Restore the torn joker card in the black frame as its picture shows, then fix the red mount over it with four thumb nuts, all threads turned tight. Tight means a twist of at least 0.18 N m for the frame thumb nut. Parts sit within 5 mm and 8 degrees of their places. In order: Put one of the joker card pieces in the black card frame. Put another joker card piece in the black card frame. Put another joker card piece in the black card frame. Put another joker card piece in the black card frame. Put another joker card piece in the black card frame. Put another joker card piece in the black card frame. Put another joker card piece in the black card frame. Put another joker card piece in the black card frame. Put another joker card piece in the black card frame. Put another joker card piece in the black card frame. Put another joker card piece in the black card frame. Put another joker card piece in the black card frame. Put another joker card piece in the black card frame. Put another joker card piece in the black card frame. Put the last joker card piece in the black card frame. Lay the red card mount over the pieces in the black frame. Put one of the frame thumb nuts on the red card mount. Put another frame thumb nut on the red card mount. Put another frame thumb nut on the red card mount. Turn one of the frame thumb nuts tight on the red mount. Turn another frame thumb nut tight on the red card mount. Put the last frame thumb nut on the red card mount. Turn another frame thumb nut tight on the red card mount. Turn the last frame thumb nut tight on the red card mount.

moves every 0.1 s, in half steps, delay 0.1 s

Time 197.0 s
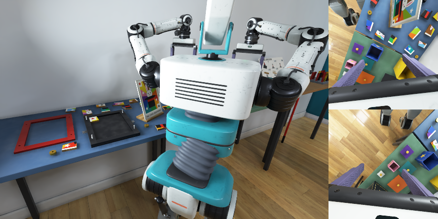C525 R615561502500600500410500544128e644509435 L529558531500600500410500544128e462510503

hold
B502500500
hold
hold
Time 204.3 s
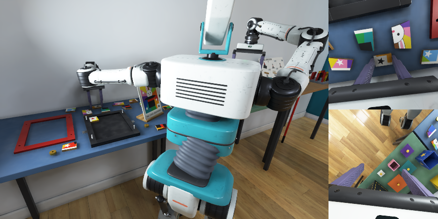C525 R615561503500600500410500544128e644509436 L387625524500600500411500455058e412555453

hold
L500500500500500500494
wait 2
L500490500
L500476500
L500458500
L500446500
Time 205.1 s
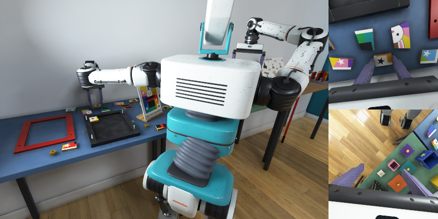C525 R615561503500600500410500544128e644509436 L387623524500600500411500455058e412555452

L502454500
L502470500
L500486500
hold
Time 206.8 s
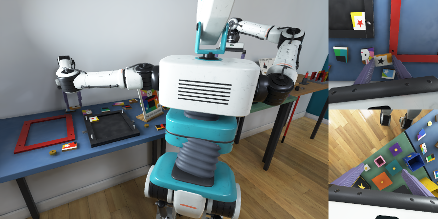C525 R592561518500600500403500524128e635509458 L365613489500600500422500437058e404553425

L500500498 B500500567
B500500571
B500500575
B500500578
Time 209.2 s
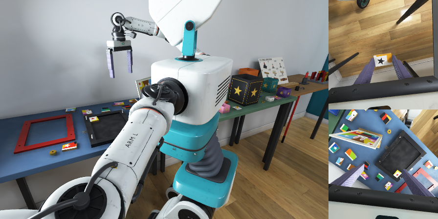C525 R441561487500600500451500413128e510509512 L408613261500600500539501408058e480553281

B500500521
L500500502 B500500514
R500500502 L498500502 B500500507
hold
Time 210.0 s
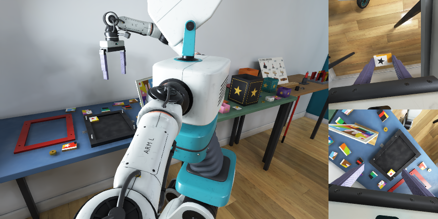C525 R436561481500600500457500410128e503509511 L418613253500600500546500411058e488553278

R506508513500510500460 L502500516500492500500
R511518531500522500500 L506500538500484500500
R521530553500538500500 L512498565500470500500
R527540571500552500500 L516498589502458500500e534514499
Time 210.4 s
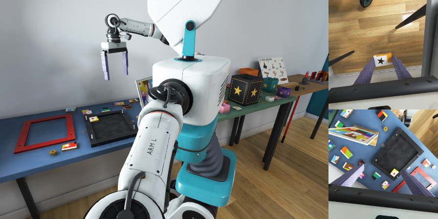C525 R438563485500600500447500415128e505510513 L419613258500600500553500415058e490553277

R533546582500560500500 L518500602502454500500e530514499
R533548584500562500500 L521500606502452500500e524512500
R533548584500562500500 L521500608502452500500e514506500
R533548582500560500500 L519500608504452499500e506508501
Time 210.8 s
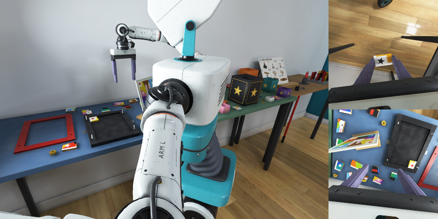C525 R445573503500600500415500447089e515514523 L423613280499600499579500439058e497556277

R533548584500560500500 L519500606504450499500e500504500
R533546582500562500500 L519500606502450500500e492498499
R539548579500562500500 L519500606502450498500e478502501
R544546576500562500500 L517498607502450500500
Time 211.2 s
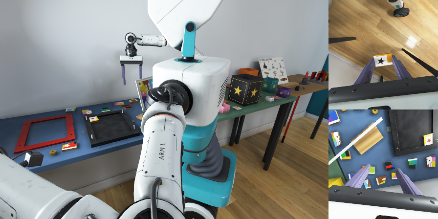C525 R452584521500600500400500492088e525520531 L427613303499600499596500472058e498556277

R554548573502562500500 L519500608502452500500
R559548568502560498500 L521500608502452500500
R559546566500560500500 L519500606502452500500e442492507
R559546566500562500500 L517500607502450500500
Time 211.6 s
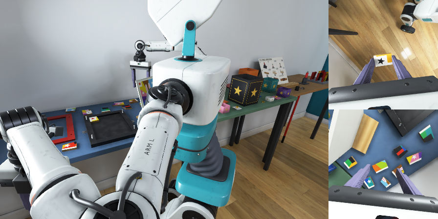C525 R464594537500600500407500538088e537525536 L431613326499600499600501509058e489554278

R559548568500562500500e552520510 L517498607502450500500
R559548568500560500500 L519500606502450500500
R559546566500560500500 L519500606502450500500
R559548566500560500500e546540507 L519500608502452500500
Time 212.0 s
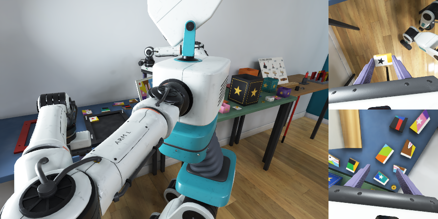C525 R477605551500600500434500576088e550531539 L435613349500600499589501545058e471550282

R556548562502558500500 L517500607502452500500
R549546555502550498500 L519500606502450500500
R530544534500530500500 L519498606502450500500e404464588
R512542514500512500500 L517500607502450500500
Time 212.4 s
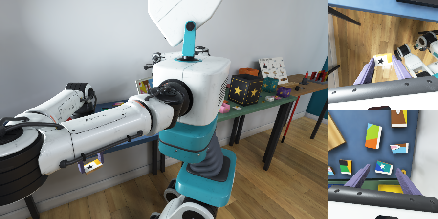C525 R488615564500600500469500595088e558538540 L440613373500600499567501574058e448544296

R505528503 L517500607502450502500
L519500606502450502500
L517498609502450500500
L517498609502450500500
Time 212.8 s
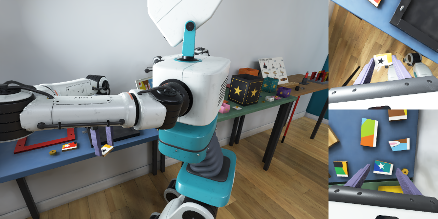C525 R489620564500600500472500596088e559540540 L444613396500600499536501593058e431537320

L519500606502452500500e470486616
L519500606502452502500e481484614
R500500500 L516500605502450502500e491490611
L517500607502450500500e501494609
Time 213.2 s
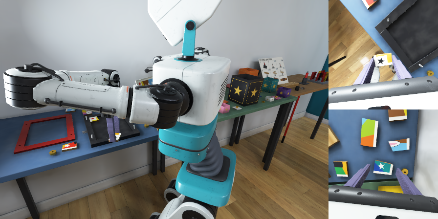C525 R489620564500600500472500596088e559539540 L448613419500600499500501600058e423534347

L519498606502450500500e509494606
L518500602502452502500e513502597
L514508591502460502500e518506586
L511520571502468500500
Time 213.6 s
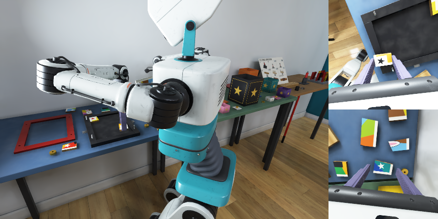C525 R489620565500600500472500596088e559539540 L452613442500600499464501593058e425534371

L506530540502480500500
L500536514
L498526502
hold
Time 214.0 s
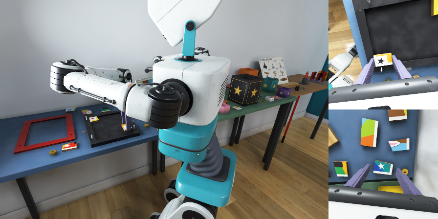C525 R489620564500600500472500596088e559539540 L453620449501600499453501588058e427537381

hold
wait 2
L500504500
L500508500
L502508500500498500500
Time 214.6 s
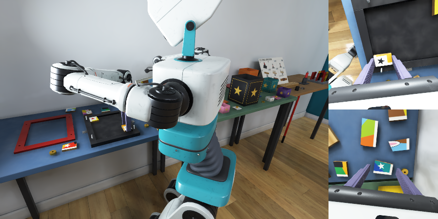C525 R489620564500600500472500596088e559539540 L453620449500600500453500588058e427538381

L506506497
L508506497
hold
L502502500
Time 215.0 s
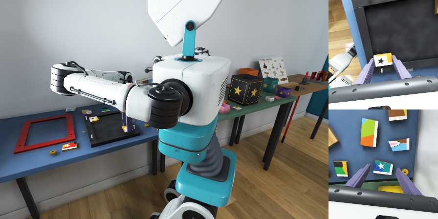C525 R489620564500600500472500596088e559539540 L454622449500600500452500588058e427538381

hold
hold
R500512500500502500490 L500500500500500500510
R500522500 L500500500500500500507
R500524500500500500500
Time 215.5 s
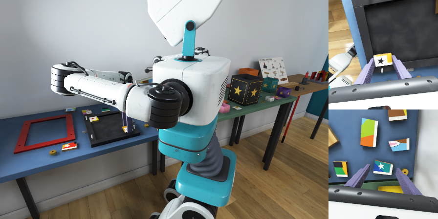C525 R489621564500600500472500596088e559540540 L455622449500600500452500588058e427539381

R500522500
R500514500
hold
hold
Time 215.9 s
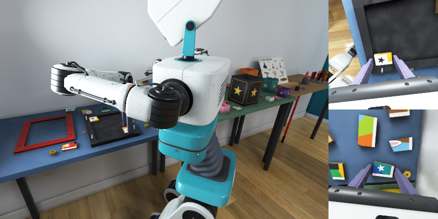C525 R489625565500600500472500596078e558541540 L455622449500600500452500588068e427539381

R500500500500500500484
hold
hold
hold
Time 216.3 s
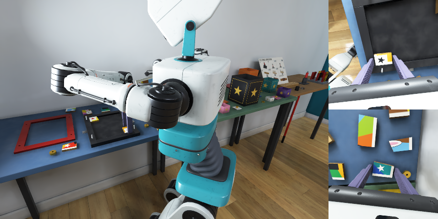C525 R489625565500600500472500596068e558541540 L455622449500600500452500588065e427539381

hold
hold
R500478500 L500482498
R498456498500498500500 L501466494500502500500
R491442491500492500500 L504460473500512500500
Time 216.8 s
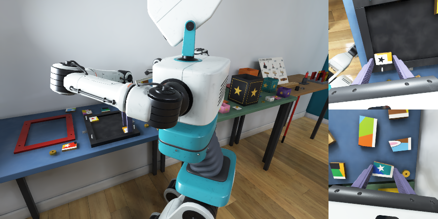C525 R489622565500600500472500596067e558540540 L454620449500600500452500588065e427538381

R480444479500482500500 L508466448500524500500
R459462458500464500500 L512480421500536500500
R440486441500448498500 L513490405500544500500
R431500432500440498500e437478498 L514494399500546500500
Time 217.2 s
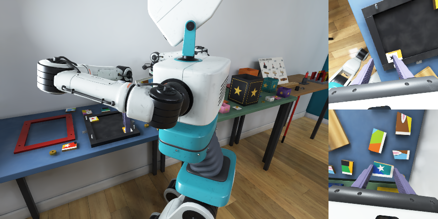C525 R483613558500600500453500588067e557538540 L457614436500600500472500596065e425534371

R428502428500438500500 L512494397498548500500
R430498430500438502500 L504494398498548498500
R430500430498438502500 L491494402498550498500
R428500428498438502500 L464496413498550500500
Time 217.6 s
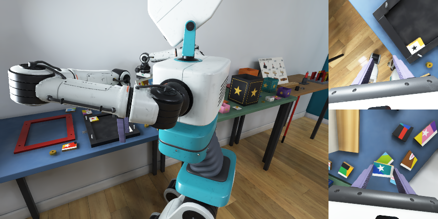C525 R467613543500600500418500557067e543534539 L458612413500600501508499600065e423533350

R428500428500438500500 L439496422498550500500e523508391
R430500430500438500500 L424496431498548498500e530508396
R428500430500438502500 L419494436498546500500
R430502430500438502500 L417494436498548500500
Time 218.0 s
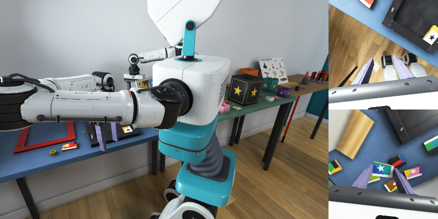C525 R451613527500600500401500513067e527532535 L445611397501600500543499590065e428536326

R430500430500438500500 L415494438500548500500
R436500427500438500500e431496460 L417496436500548502500
R443498422498438502500 L417496436498548502500
R458498413498438502500 L420494440498546502500
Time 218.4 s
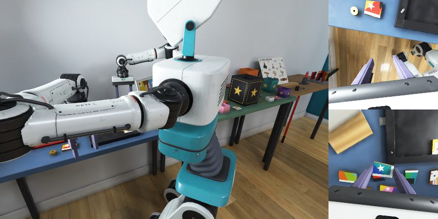C525 R437613511500600500406500466067e511533528 L426610383500600501572499569065e436539310

R474500409500438500500 L425494445498542500500
R483500403500436500500 L443496456498532500500
R486500401500438500500 L463498473500522502500
R488500401498438500500 L484500486
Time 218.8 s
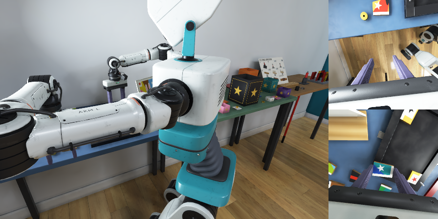C525 R431613491500600500432500426067e500533520 L412609372501600500588499547065e441541304

R491500402498438500500
R489500403500438502500e460496454
R488500401500440502500
R488500401500440500500 L500500500500502500500
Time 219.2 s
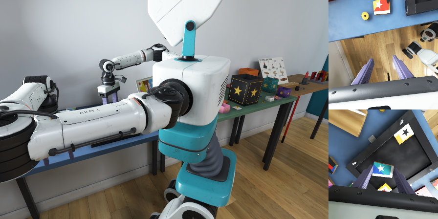C525 R429613469500600500474500404067e492533511 L411609371500600500590500545065e442542303

R489500403498438500500
R489500403498438500500
R489500403500440500500
R490508412500446502500
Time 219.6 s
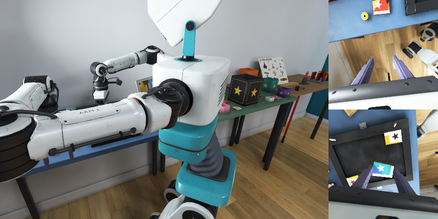C525 R426613447500600500520500402067e483535498 L411609371500600500590500544065e442542303

R491518431498456502500
R494530460498474500500 L500498502
R498538484500490500500
R499526496
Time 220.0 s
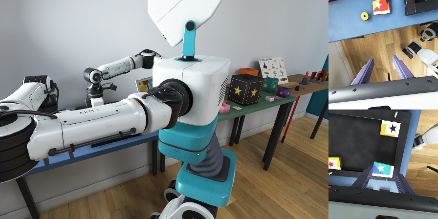C525 R424618435500600500546500411067e478538487 L411609372500600500590500544065e442542303

R500508500
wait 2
R500500500
R500504500
R500506500
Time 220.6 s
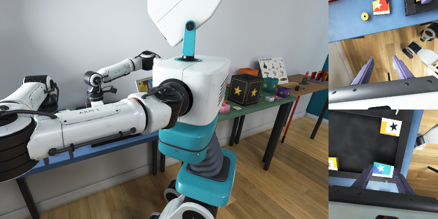C525 R424620435500600500546500411067e478540487 L411609372500600500590500544065e442542303

R500508500
R500510498
R497508496
R497506496
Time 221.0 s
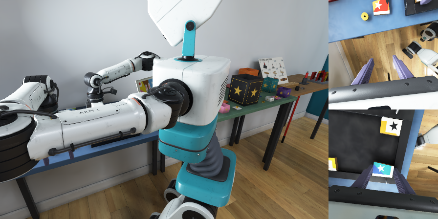C525 R424622434500600500546500411067e477541486 L411609372500600500590500544065e442542303

hold
hold
hold
R500500500500500500510
R500500500500500500507
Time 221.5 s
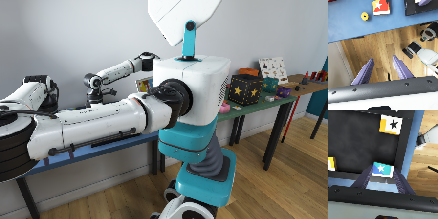C525 R424622434500600500546500411067e477542486 L411609372500600500590500544065e442542303

hold
hold
hold
hold
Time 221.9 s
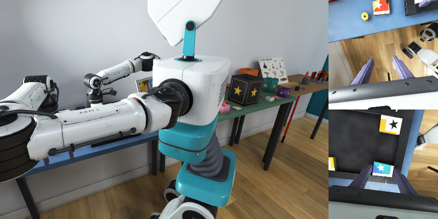C525 R424622434500600500546500411074e477542486 L411609372500600500590500544065e442542303

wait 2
R500482500 L493504519500500500513e485490521
R503462506500502500500e505470505 L482506543
R511452531500510500500e515462530 L472510577500502500500
R523450559500520500500 L462514603500504500500
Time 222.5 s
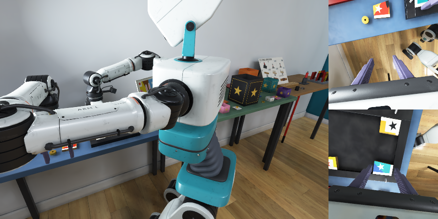C525 R424618434500600500546500411074e478539486 L409609376500600500590500544065e439540307

R533456584500528500500 L456516618500504500500
R539464597500534498500 L456516620500504502500
R542466601500536498500 L461518611500504502500
R542466601500536498500 L465520597502504502500
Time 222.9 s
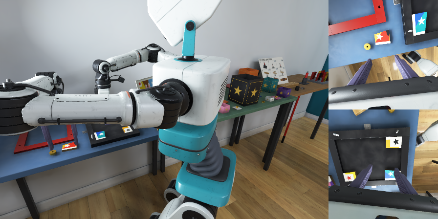C525 R431609451499600500527500404074e486532502 L400613400501600499591499541078e426539330

R542468603500536498500 L477528560
R542468603500536498500e569478564 L490534524
R542466601502536498500 L497524505
R542466601502536500500 L500510500500500502500
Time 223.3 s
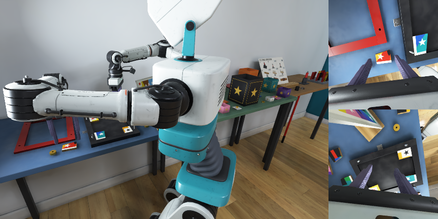C525 R440602473499600499500499400074e501527519 L395619414501600500592499540078e423542345

R544468602500536498500
R548466600500534498500
R552466597502534498500
R555466595502536500500e578492530
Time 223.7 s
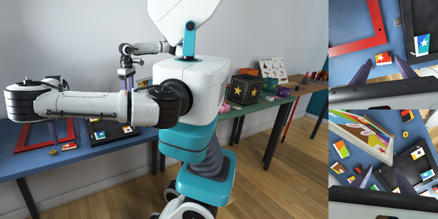C525 R450594495499600499473499404074e518526530 L395620414500600500592500540078e423542345

R557468594500536500500e579494526
R557466594500536498500
R558468596502536498500
R555468595502536498500
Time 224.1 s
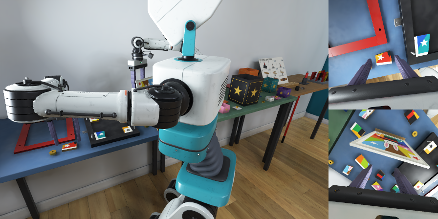C525 R462587516499600499448499415074e535526536 L395620414500600500592500540078e423542345

R555468593502534498500
R552468587502532500500
R539476567502524500500
R525486543500516498500e520496499
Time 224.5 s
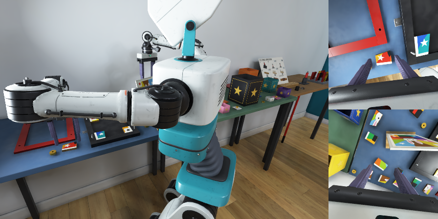C525 R474580536499600500428499431074e548528538 L395620414500600500592500540078e423542345

R511494519500508498500
hold
R500500500
R500500500
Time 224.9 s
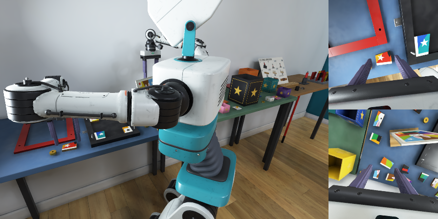C525 R478578542500600499423500437074e551528538 L395620414500600500592500540078e423543345

L500502500500500500489
L500512500
L500522500
L500524500
L500522498
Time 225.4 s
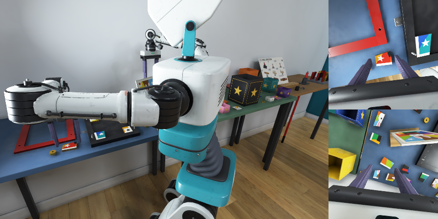C525 R478578542500600500423500437074e551528538 L395622414500600500592500540070e423544345

L500514498
hold
hold
L500500500500502500484
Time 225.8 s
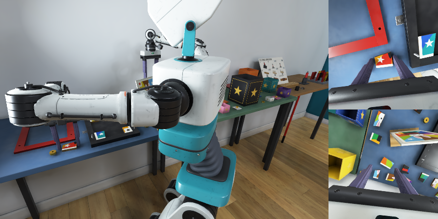C525 R478578542500600500423500437074e551528538 L395625414500600500592500540067e423545345

hold
L500500500500500500500
hold
hold
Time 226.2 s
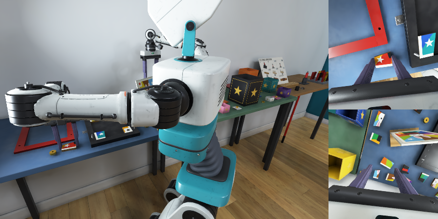C525 R478578542500600500423500437074e551528538 L395625414500600500592500539056e423545345

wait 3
L500480500
L500460502500498500500
L507444509500492500500
L519442517500484500500
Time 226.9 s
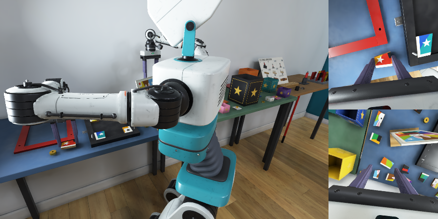C525 R478578542500600500423500437074e551528538 L395621414500600500592500540056e423543345

L538460535500466500500
L554486550500448500500e498484537
L562500559498440498500e499484547
L564500563500438498500
